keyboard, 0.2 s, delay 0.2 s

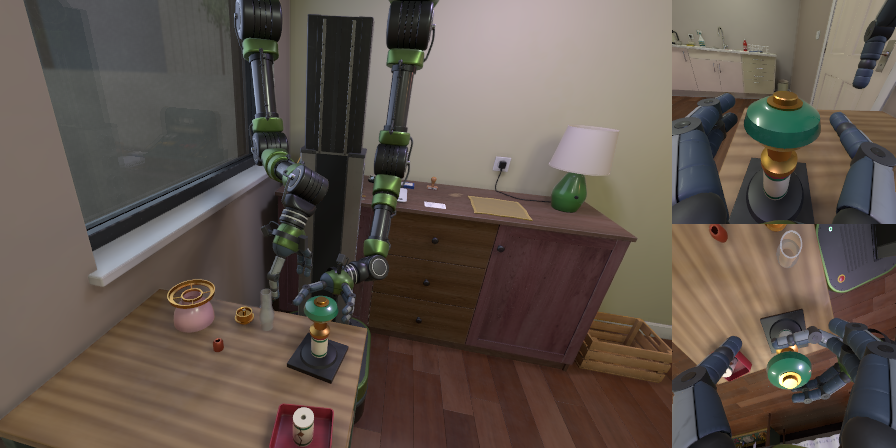R -83 457 672, 1 100 2, 49 -3 87, 96, tips 0 -57 145, 12 56 146, -12 56 147. L -4 502 635, -33 0 -95, -95 0 33, 105, tips 0 61 146, 12 -61 147, -12 -60 147. Base. Camera 1420, 2 41 91, 100 -6 0

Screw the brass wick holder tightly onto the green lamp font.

R> a35 f19 w20 i1 e4
